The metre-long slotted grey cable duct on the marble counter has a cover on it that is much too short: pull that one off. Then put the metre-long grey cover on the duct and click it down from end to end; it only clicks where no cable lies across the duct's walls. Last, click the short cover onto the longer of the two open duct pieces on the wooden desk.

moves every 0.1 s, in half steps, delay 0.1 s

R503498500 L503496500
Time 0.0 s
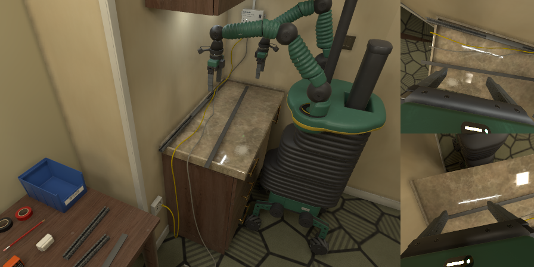C536 R596676656500600500461500408110e659567633 L520656573500600500539500592110e595581552

B500505499
B500517497
B500532495
B501545493
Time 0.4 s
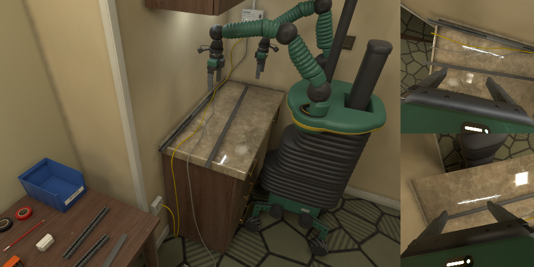C536 R596676654500600499461499408110e658567631 L519655572500600499539501592110e594581549

B501553492
B501555492
R498496493 B501551492
B501541493
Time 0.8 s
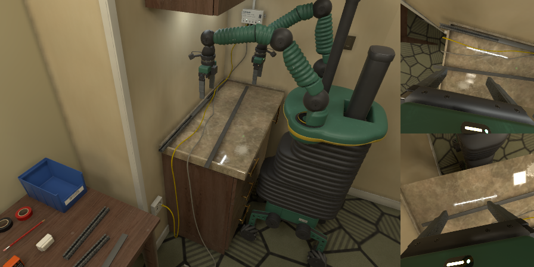C536 R587676632500600500459501409110e650567611 L508656551500600500541500591110e584581531

B500526496
B500510499
hold
hold
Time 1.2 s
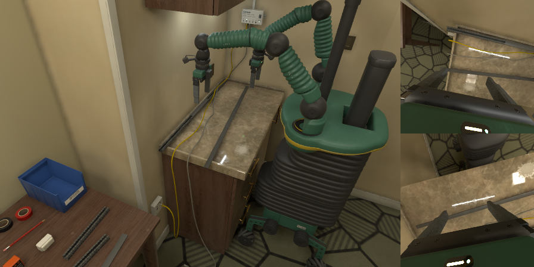C536 R583675624501600501458501409110e646567600 L503656544501600501542499591110e579581521

hold
hold
hold
hold
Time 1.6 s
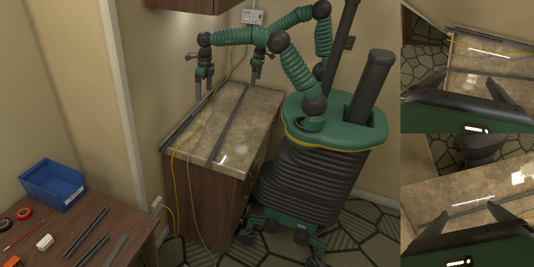C536 R584676627500600500457500409110e646567601 L505656547500600499542500591110e579581522

hold
hold
hold
R497510513500484500494 L497514516500514506494
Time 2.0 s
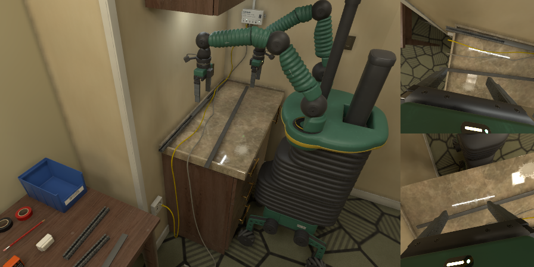C536 R584676625500600500458500409110e646567600 L504656545500600500542500591110e579581521

R492522522503470500489 L490532528502530510489
R488528529503462500500 L484542534504536514500
R487526528503462500494 L484542534504536514494
R488526527503462500500 L487540534504538514500
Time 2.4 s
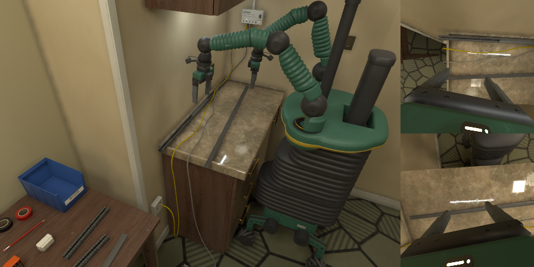C536 R582681630501600501478501403093e642568603 L502663551493600502559502580093e579581522

R490526528503462500494 L487538534504538514494
R490526528504462498500 L487538534504536514500
R487526528503464500495 L487540534505536512495
R488526527503464500500 L487540534505536512500
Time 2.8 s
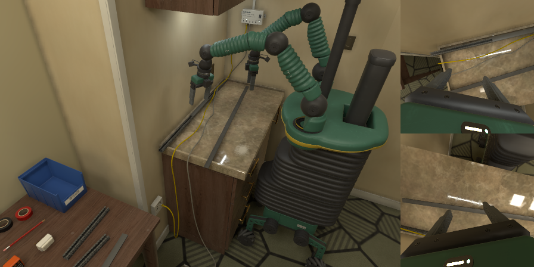C536 R579687636501600504505503400082e636571607 L498672558486599508579507561082e577582523

R490526528503462500494 L487540534504536514494
R488526527504462501500 L487540534504536514500
R488526527504462501494 L487538534504536514494
R488526527503462500500 L489538535505536512500
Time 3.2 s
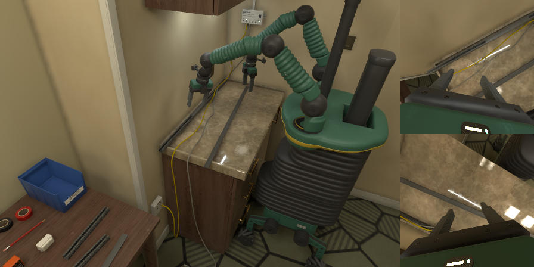C536 R576693642500600506533505406070e631574611 L495681566480597515591513539070e574585523

R487526528503464500495 L489540535505536512495
R488526527503464500500 L487540534504536514500
R488526527503464500494 L487538534504536514494
R488524527503462500500 L487538534504536514500
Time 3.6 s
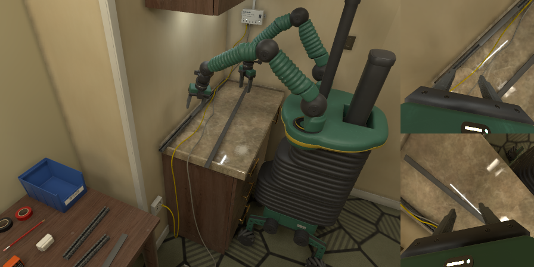C536 R573699648499600507557506418059e627578616 L492690573476594523597521514059e570589522

R488524527503462500494 L489538535504536514494
R488526527504462501500 L490540533505536512500
R485526527504462501495 L490540533505536512495
R488526527504464498500 L489538532504536514500
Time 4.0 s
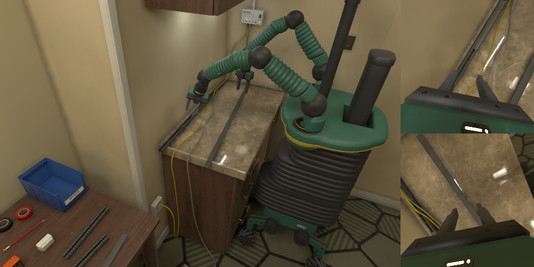C536 R569705653497600509577508437048e624583622 L489699581476591532595529489048e563596521

R488526527503464500494 L490538533504536514494
R488526527503462500500 L489538535505536512500
R488524527503464500500 L491536532505534512500
R493514515503478500500 L495522519504520508500
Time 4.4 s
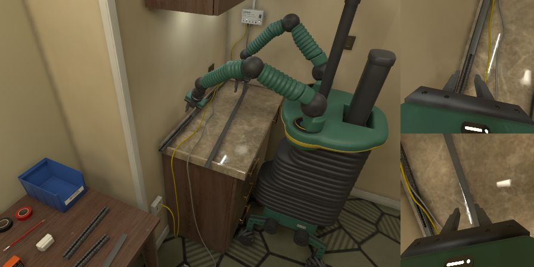C536 R566711659496599510592507461042e621588628 L487708588477588541586538465042e556606519

L500506506502508504500
hold
hold
hold
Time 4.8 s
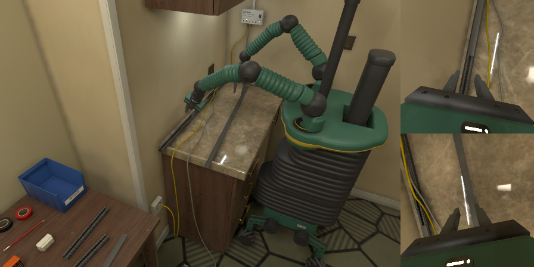C536 R566713660495599510594508467042e620590630 L486710590477587543582541460042e554611518

hold
hold
R503496497 L503496497
R503494497
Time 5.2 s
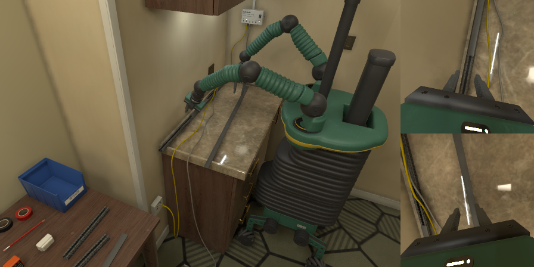C536 R566713660495599510594508466042e620590630 L486710590477587543582541460042e554611518

hold
hold
hold
R507530495491500498500 L499524510500498500500
R513560490483500496500 L497550519
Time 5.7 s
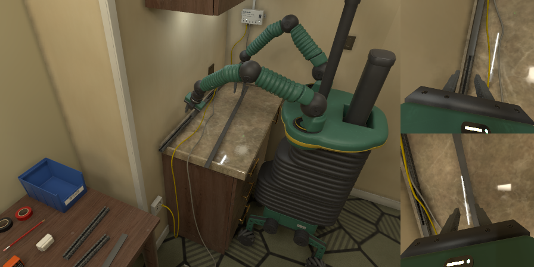C536 R566712660495599510594508466042e621590629 L486710590477587543582541460042e554610517

R514568493481500495500 L495558522500498500500
R508556496487500497500 L492550519500496500500
R507542495493500499500 L491538511
R505530497 L491530505
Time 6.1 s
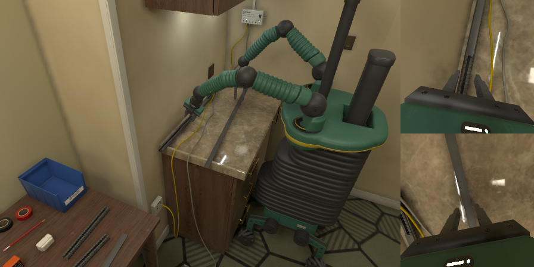C536 R568725659499600499594501466042e618599638 L484722594477587543583540462042e552619522

R503520497 L492520501
R500514497 L494516500
R501506498 L497508500
R501500498
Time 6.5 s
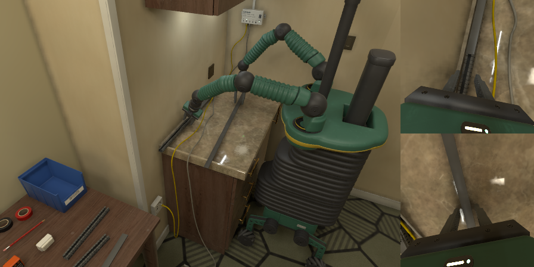C536 R568731659499600498594500466042e616603639 L483727595477587543583540462042e551626524

hold
R501496498500500500460 L503496497500500500460
R501496498500500500460 L501496498500500500460
R501498498500500500463 L501496498500500500468
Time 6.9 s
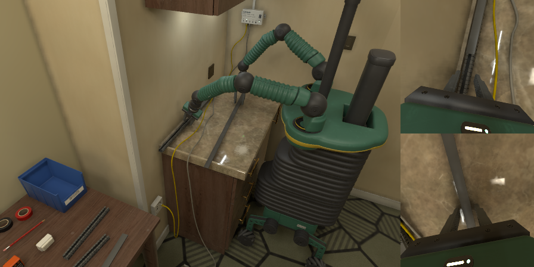C536 R568731659499600498594500466036e616604639 L482728595477587543583541462033e551626524

hold
hold
hold
hold
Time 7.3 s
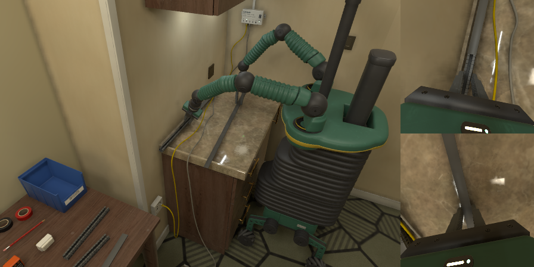C536 R568731658499600498594500466025e616604640 L482726595477587543583541463024e551626524

hold
R509496495500502500500 L519510490500504500500
R525496489501506498500 L537512481500506500500
R537494484501508498500 L560514472
R544494479501508498500 L572516467497508495500
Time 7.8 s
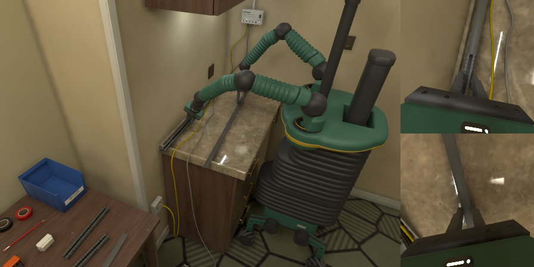C536 R571731657499600498593500463025e617602639 L486726593475586545582543463024e551623522

R546496479500508500500 L576516465
R544498479500508500500 L575516467
R535500483500508500500 L566516472
R524500487498504499514 L552518478497506495511
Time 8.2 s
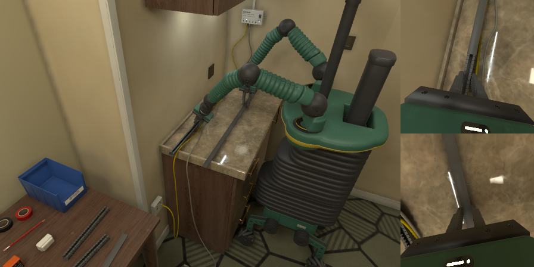C536 R581731653499600499591501458025e620597637 L499726587475586545582543462024e553613516

R512498495 L533518486495506493500
R503492497500500500507 L512510495495504491506
R491466492 L504500498493502486500
R482440485 L504500498493502481500
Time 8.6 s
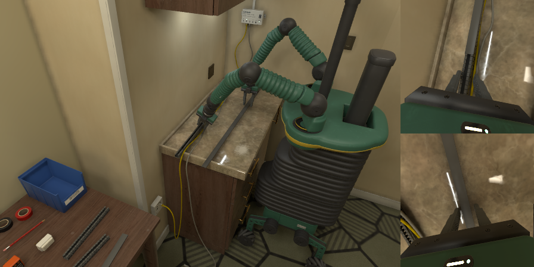C536 R583730652499600498590500456040e621596637 L504728585480588543583539460035e554611515

R462434473 L504498498491500474500
R446446462498500499493 L503498497489498473500
R426466454 L501496498488498471500
R413484445499498502497 L500496500488498471500
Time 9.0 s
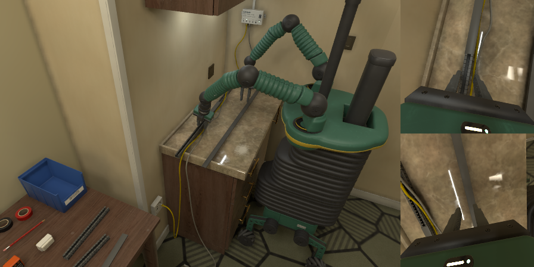C536 R573719646499600498590500456033e622590631 L504729585496593537588520458036e552615518

R408494441 L500496500489498475500
R410494440499498502500 L501496498493498481497
R410494440
R410492440499498504493 L504496498498500496489
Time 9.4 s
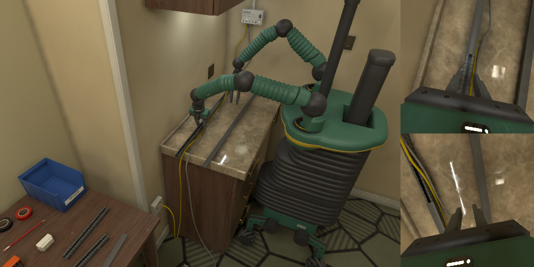C536 R554717634499600497591500458030e613594625 L504728585511594531591502459033e551624523

R408492438
R408494441499498504494 L503498500500500500490
R408494441 L503498500502500501490
R410494442499500502495 L503498500500502500490
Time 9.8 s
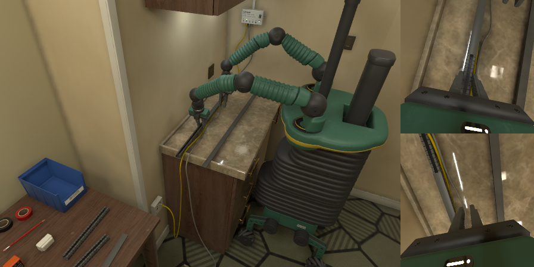C536 R534716621497600497591501459017e603603618 L504728585512594531591502459025e551625523

R413500442499498502500 L503498500500502500500
R420510449
R442528464499500504500
R467542480
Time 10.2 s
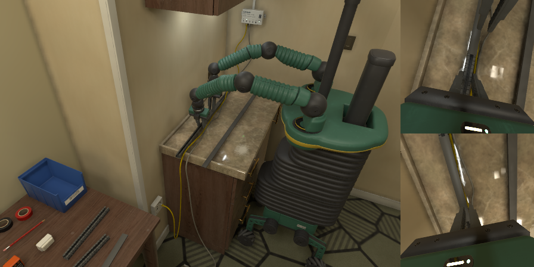C536 R517718610497600496591501459012e593619610 L504728585512594531591502459024e551625523

R485538493
R496524499 L503500500
R502508501
hold
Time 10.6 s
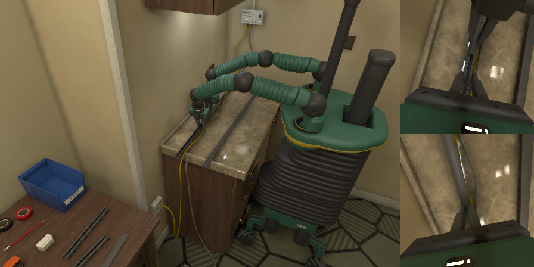C536 R514725608496600495591501459012e590630607 L504728585512594531591501460024e551625523

hold
hold
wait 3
R504496501
hold
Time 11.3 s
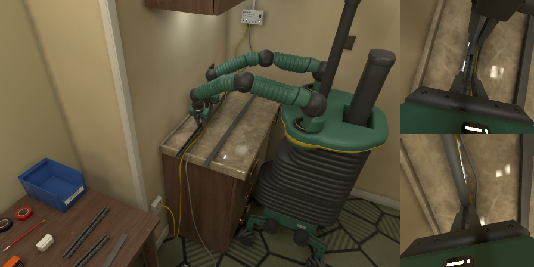C536 R514725608496600495591502459012e590630607 L504728585512594531591502460024e551625523

hold
hold
R503502500
R503504500
hold
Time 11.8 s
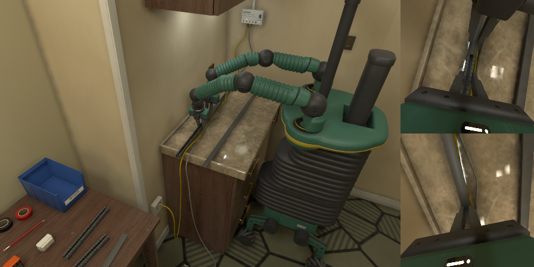C536 R514725608496600495591502459012e591630607 L504728585512594531591502460024e551625523

hold
R503498500500498500513
R503496500500498500525
R503496500500498500500
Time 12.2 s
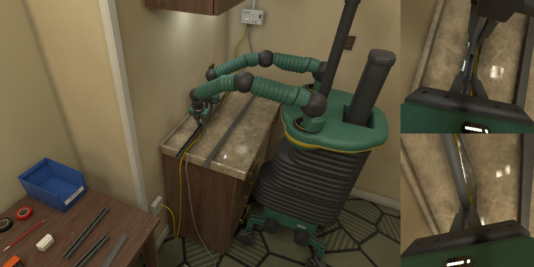C536 R514726608496600496592502460022e590630607 L504728585512594531591502460024e551625523

hold
R502502501
R502510501
R503508500
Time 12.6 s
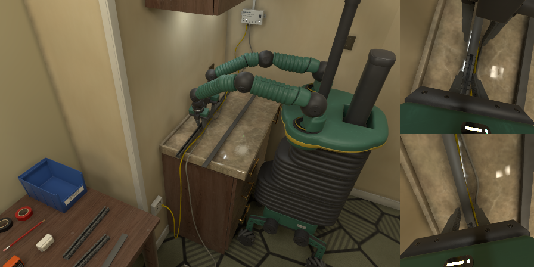C536 R514726608496600495592502460037e590631607 L504728585512594531591502460024e551625523

hold
hold
R504498501
R504498501500500500463
hold
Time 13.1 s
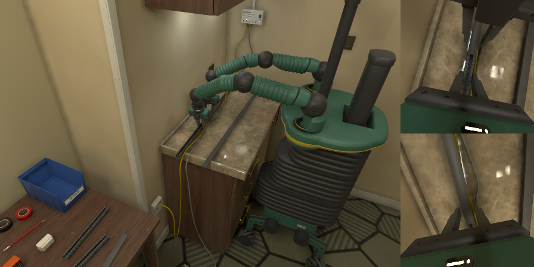C536 R514727608496600496592502460037e590631607 L504728585512594531591502460024e551625523

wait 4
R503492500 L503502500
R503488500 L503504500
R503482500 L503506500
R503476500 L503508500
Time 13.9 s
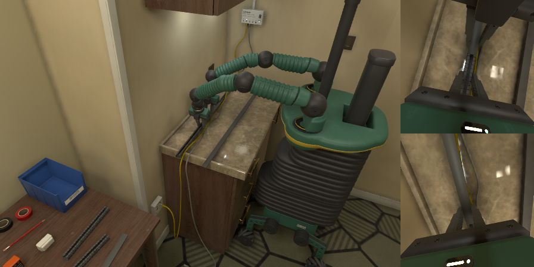C536 R514727608496600495592502460024e590631607 L504728585512594531591501459024e551625523

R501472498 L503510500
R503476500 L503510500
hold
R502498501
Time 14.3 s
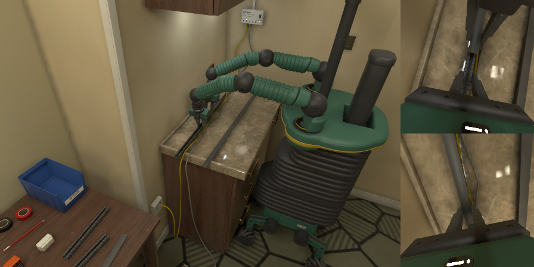C536 R514724608496600496592502460025e591629607 L504728585512594531591502459024e551625523

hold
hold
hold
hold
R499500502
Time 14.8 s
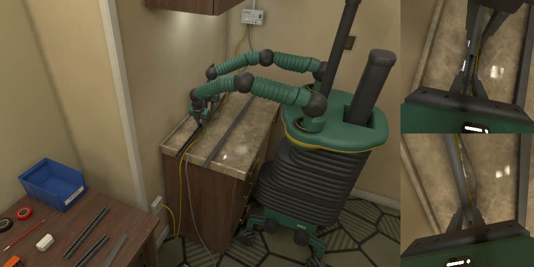C536 R514723608496600496592502460025e591629607 L504728585512594531591502459024e551626523

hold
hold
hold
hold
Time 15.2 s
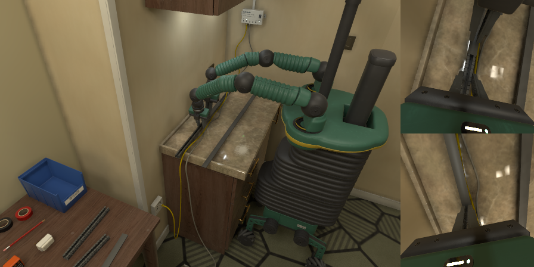C536 R514724608496600496592502460000e590630607 L504728585512594531591502459024e551626523

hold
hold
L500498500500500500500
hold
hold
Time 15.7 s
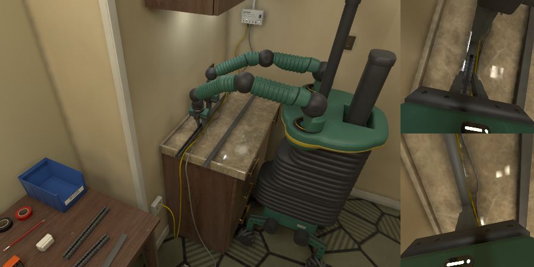C536 R514724608496600496592502460000e591630607 L504728585512594531591501459024e551626523

hold
hold
R511498517501500498517
R519498534503500497534
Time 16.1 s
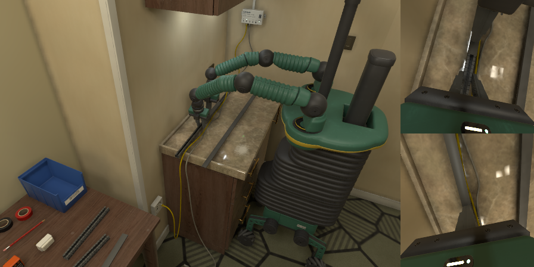C536 R514724608496600496592502460000e591629607 L503728585512594531591501459024e551625523

R524496543503500497500
R523498541503498497528
R518502531
R513510519501500498500
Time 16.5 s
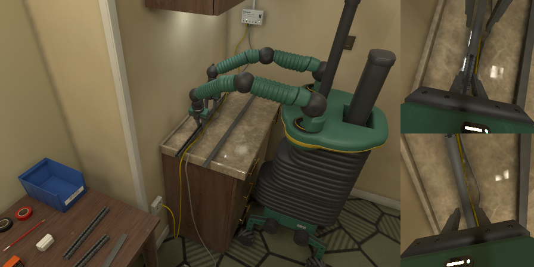C536 R518724617499600498592500461040e592627611 L503728585512594531591501459024e551625523

R508514509
R503516503
R503508500
hold
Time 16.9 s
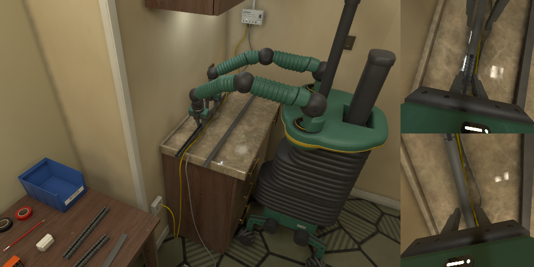C536 R518727618499600498592500461040e592629612 L503728585512594531591501459024e551625523

hold
R503498500
R503498500500500500460
hold
hold
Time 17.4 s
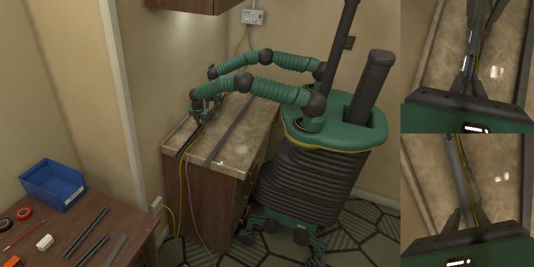C536 R518727618499600498592500461037e592629612 L503728585512594531591501459024e551625523

hold
hold
hold
R503490500
R503478500
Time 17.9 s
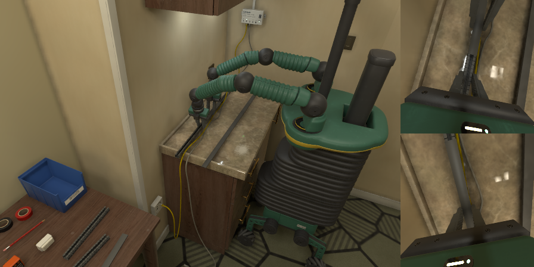C536 R518727618499600498592500461025e592629612 L503728585512594531591501459024e551625523

R503468500
R504464501
R503470500
hold
